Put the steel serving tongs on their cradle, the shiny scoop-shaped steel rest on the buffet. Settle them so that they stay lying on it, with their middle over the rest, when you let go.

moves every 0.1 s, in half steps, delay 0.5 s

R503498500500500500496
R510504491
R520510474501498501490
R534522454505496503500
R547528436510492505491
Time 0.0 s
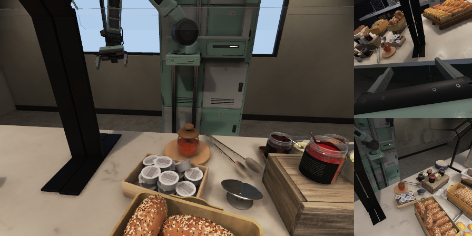C524 R426533458517546413402508484110e445427493

R558536427511490506500
R565538423512488508493
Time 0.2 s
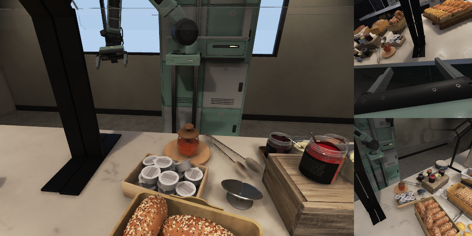C524 R426533458517546413402508485110e445427493

R572540425515486508500
R576540426516486509493
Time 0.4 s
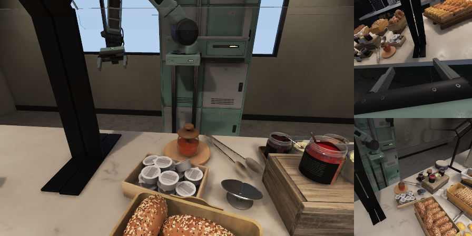C524 R428534454518547413402507484100e445427492

R582540432516486509500
R584538435518486511492
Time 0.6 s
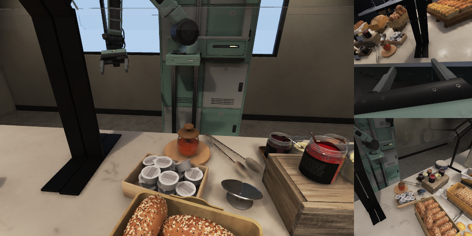C524 R433538447520550416402506481091e446427488

R587536441518486511500
R591536445516486509493
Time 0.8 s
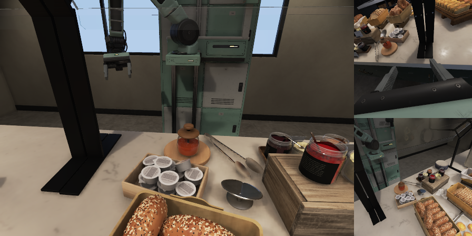C524 R439542440522554419403505477084e447428483

R593536451515486508500
R596534454514486509497
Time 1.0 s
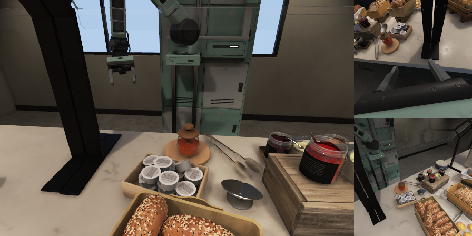C524 R447546432524559423404503473077e450428476

R599530457512488508500
R603530462511490506500
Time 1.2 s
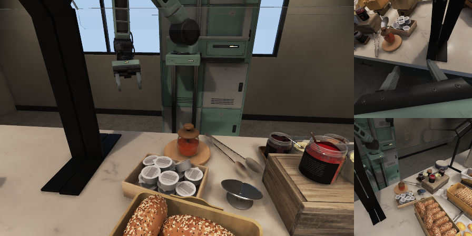C524 R455550426525565428405502468069e453428470

R603526462507494505500
R605524465
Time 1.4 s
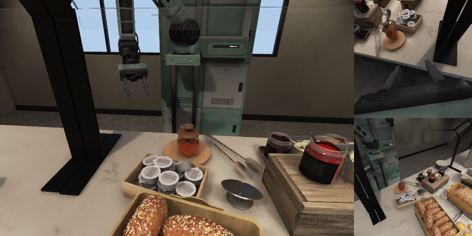C524 R464554420527569433407501464062e457428463

R604522466
R605520465500500500500
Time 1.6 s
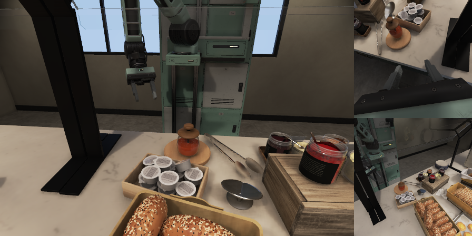C524 R473558416528573438409500459059e462429457

R603518462
R603516459
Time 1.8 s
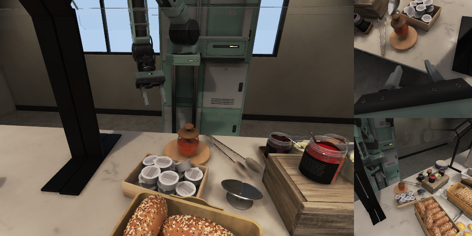C524 R483561412528576441410500456059e468430451

R602516454
R599514451
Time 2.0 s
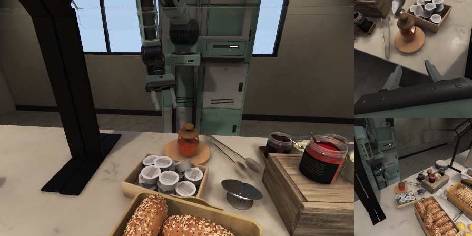C524 R493563408528576442410500456059e474432444

R594512443e597512480
R590510435e615514488
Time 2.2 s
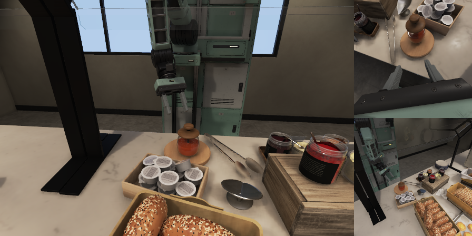C524 R504565404528577442410500456059e482435439

R580506433e616514495
R566504438e596514500
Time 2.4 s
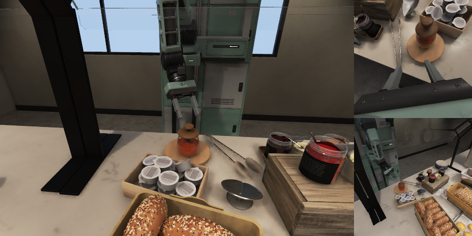C524 R514567400528577442410500456059e491437434

R545504449e574514501
R531504459e555514502
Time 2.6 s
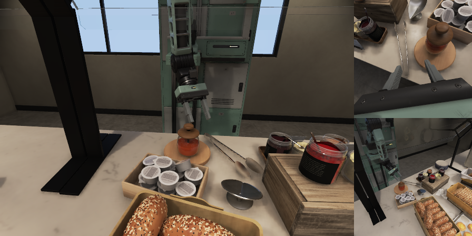C524 R523569394528577442410500456059e499438431

R518500475e534508502
Re517504501
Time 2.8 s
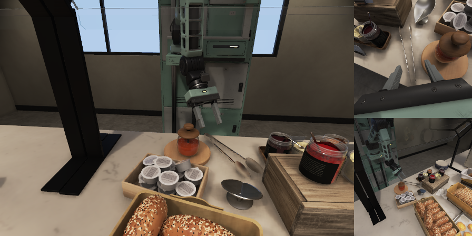C524 R532570387528577442410500456059e510440430

R501498499
hold
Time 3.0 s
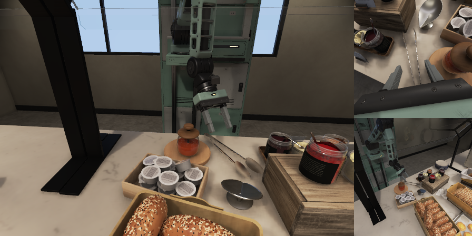C524 R538571381528577442410500456059e520441429

hold
hold
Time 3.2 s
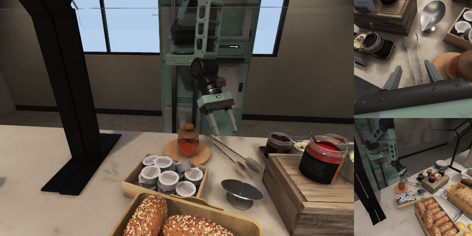C524 R541571377528577442410500456059e526443430

hold
R501496504
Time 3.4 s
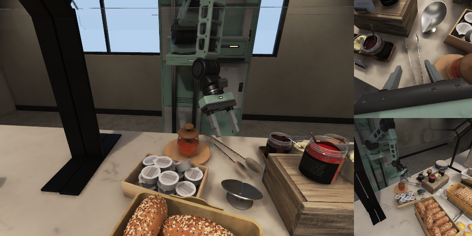C524 R541571376528577442410500456059e528443430

R500496506
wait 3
R503510495e514514495
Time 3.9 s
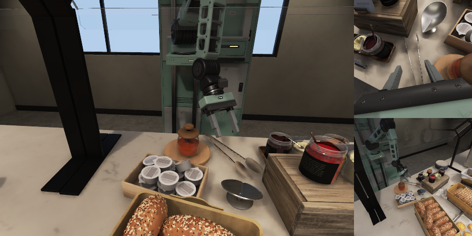C524 R541571376528577442410500456059e528443430

R503524489500502500500e529528490
R505544490e531544480
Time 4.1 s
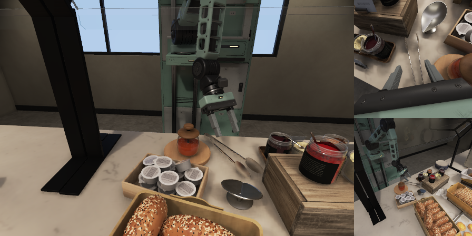C524 R541571377528577442410500456059e528443430

R503552492500504500500e524550476
R502552496e518550475
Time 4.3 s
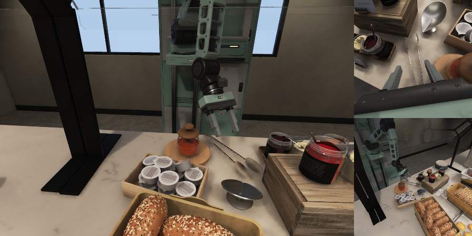C524 R541571377528577442410500456059e528443430

R501540499
R500526503
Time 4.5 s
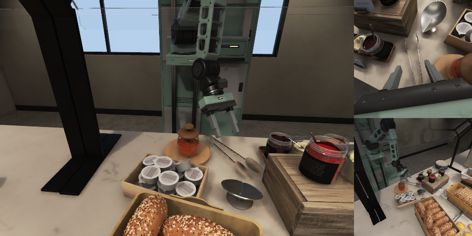C524 R541572376528577442410500456059e529443430

R500514503
R500506503
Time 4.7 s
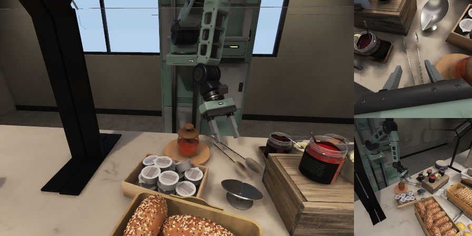C524 R542577375528577442410500457059e532447428

hold
hold
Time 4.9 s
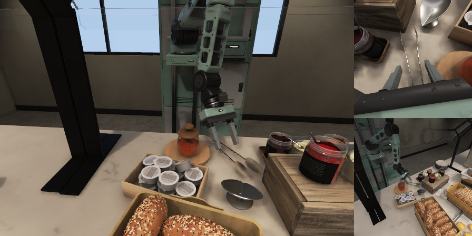C524 R542582374527577442409500458059e534453425

R501498501500500500460
R501498501500500500460
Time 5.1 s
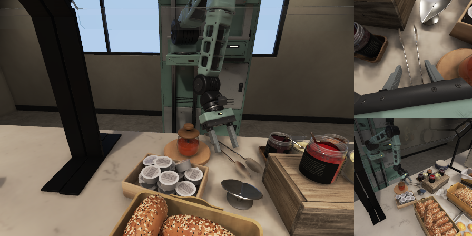C524 R542585374527577442409500458059e534456424

R501498501500500500460
hold
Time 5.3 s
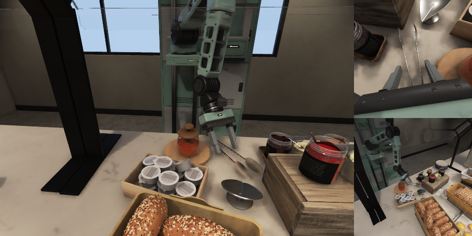C524 R542585374527577442409500458059e535457424

hold
R500498503500500500463
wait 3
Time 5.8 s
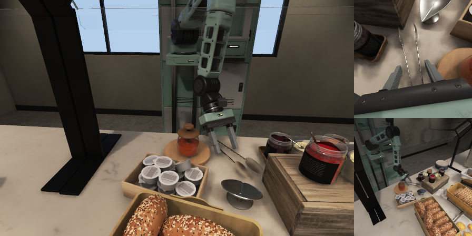C524 R542585374527577442409500458059e535457424

hold
hold
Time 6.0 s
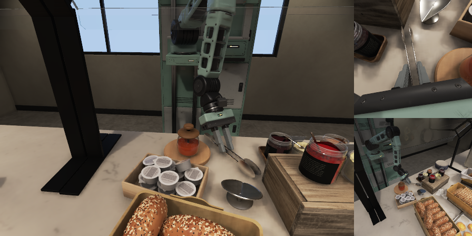C524 R542585374527577442409500458020e535457424

R501498501
hold
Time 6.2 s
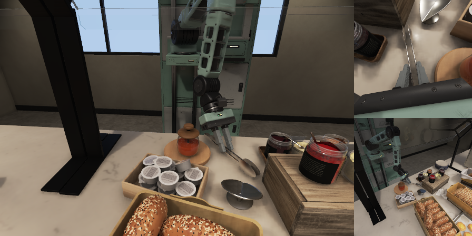C524 R542585374527577442409500458013e535457424

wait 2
R500482500497502500500
R499466496496506501500
R498460489493514501500e544478528
R497466484491522502500e609502547
R495472483489526502500e666536568
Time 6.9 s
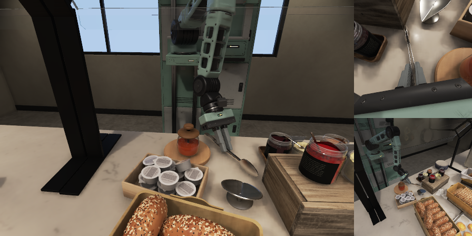C524 R542585374527577442409500458012e535457424

R495474480486526502500e689568588
R494476476484528503500e687606604
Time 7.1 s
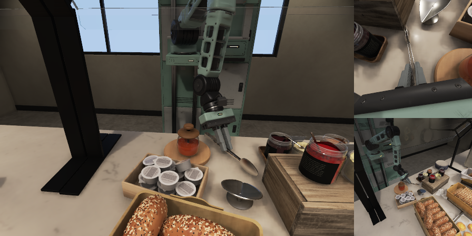C524 R542584374527576441409499458012e535456424

R495474470484530503500e678640620
R498472467481532503500e648656623
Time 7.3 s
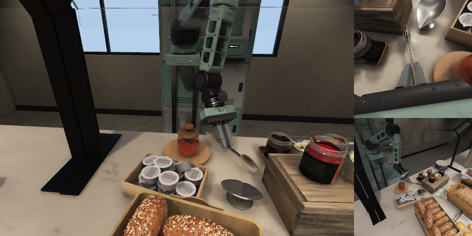C524 R541580373523575438407498463012e538453426

R496472466479532503500e607652611
R495476464479534503500e566624586
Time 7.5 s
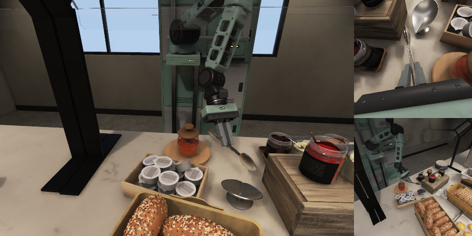C524 R540578371517573434404497472012e552456432

R492478461481534503500e538594557
R493480453483532502500e517570531
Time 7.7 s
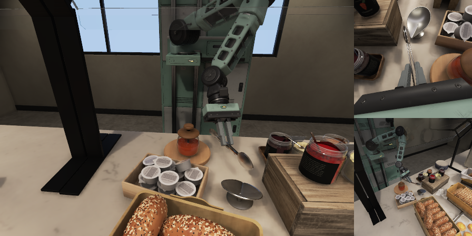C524 R540576368510570429402495481012e570465441

R492480434486524502500e499550499
R493490417490516501500e483542469
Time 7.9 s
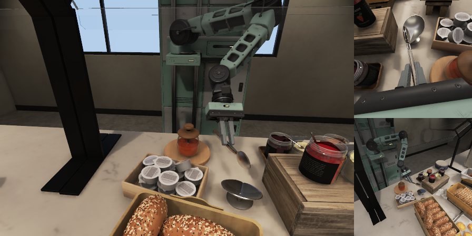C524 R539573365501566425401493492012e585479453

R494496406e469536445
R495506408499502501500e462530437
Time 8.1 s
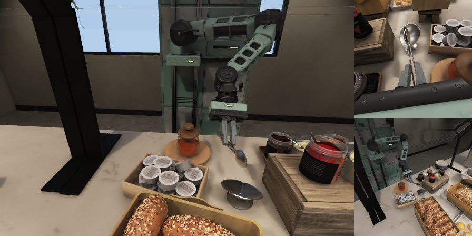C524 R539571361492561421400492504012e592491461

R494512419499500501500
R498516438
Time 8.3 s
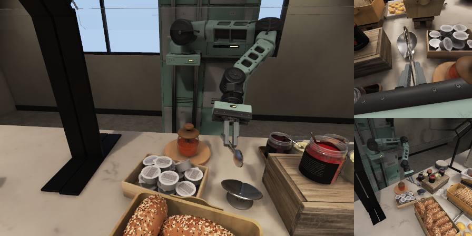C524 R538569356483557419401492515012e594498465

R498518459
R500512476
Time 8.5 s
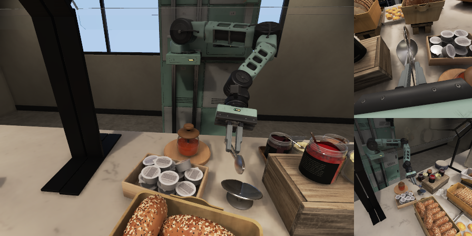C524 R537568347479554419402492520012e593502462

R499506490
hold
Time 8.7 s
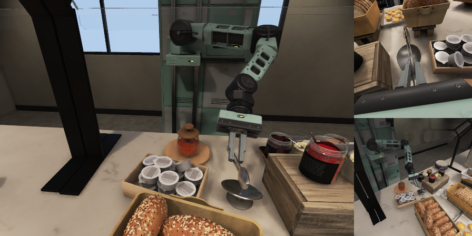C524 R537569338479554419402492520012e589505456

hold
hold
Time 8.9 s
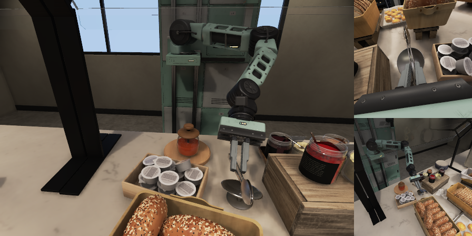C524 R537571332479554418402492520012e586506451

R499500501
R499504499
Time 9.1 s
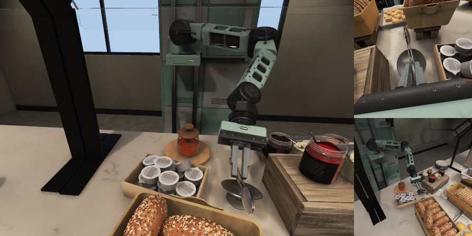C524 R537573330479554418402492520012e584507448

R499508496
R500506497
R500504500
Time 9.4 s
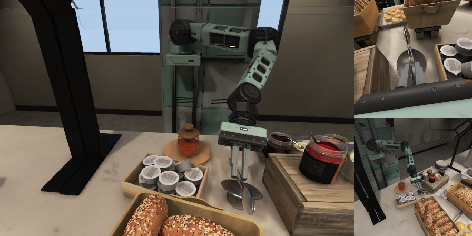C524 R537573330479554418402492520012e584507448

R501504501
R500504503
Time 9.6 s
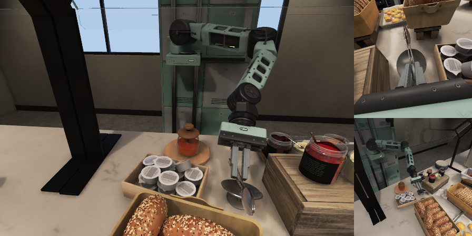C524 R537573329479554418402492520012e583507448

R500504503e500516503
R500504503e500518503
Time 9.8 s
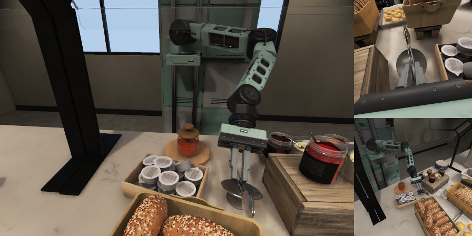C524 R537574329479554418402492520012e583508447

R501496501e499494496
hold
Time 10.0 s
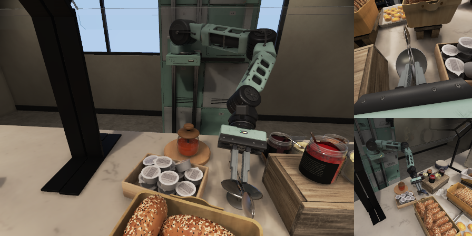C524 R537575329479554418402492520012e583509447

hold
hold
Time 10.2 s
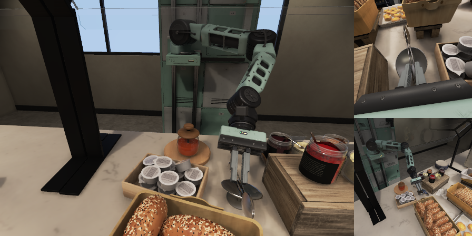C524 R537575329479554418402492520012e583509447

hold
hold
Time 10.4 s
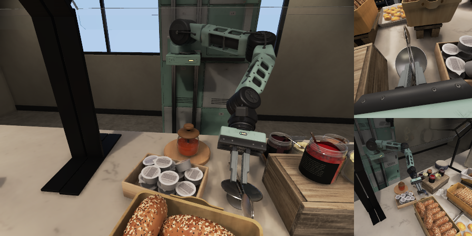C524 R537576329479554418402492520012e583511448

R499498501500500500530
hold
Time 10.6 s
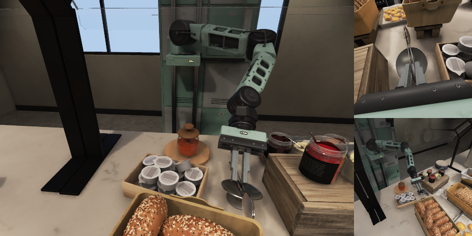C524 R537575329479554418402492520012e583509447

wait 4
R501492504
R502478509
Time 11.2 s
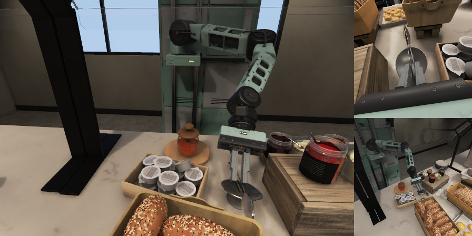C524 R536575328479554418402492520012e583509447

R505458517
R507436529501502499500
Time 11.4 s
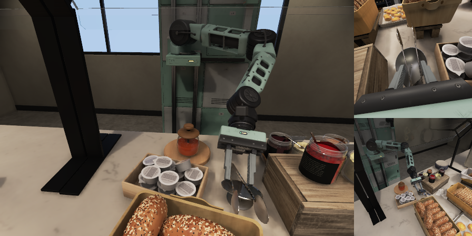C524 R536575328479554418402492520042e583509447

R512424543506502495540
R517418560512504489540
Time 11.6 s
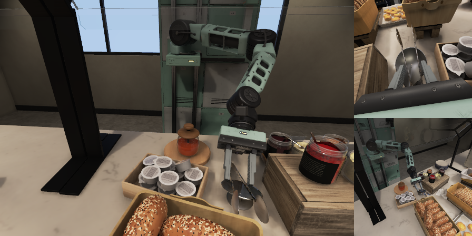C524 R536575328479554418402492520042e583509447

R519426575516506488540
R520440579516508488540
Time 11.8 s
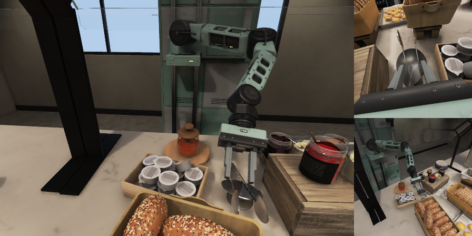C524 R537573329479554418402492520042e583508447

R519458575515506489540e490386533
R515476562510504491540e496426531
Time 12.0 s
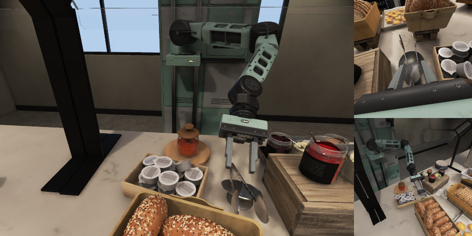C524 R538566332479554419402492520042e585503449

R510490544506504495528e499458523
R506496524503502497500e498478513
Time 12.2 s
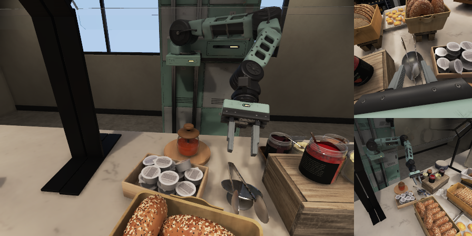C524 R539558338480559422402495521042e586490452

Re497492503
hold
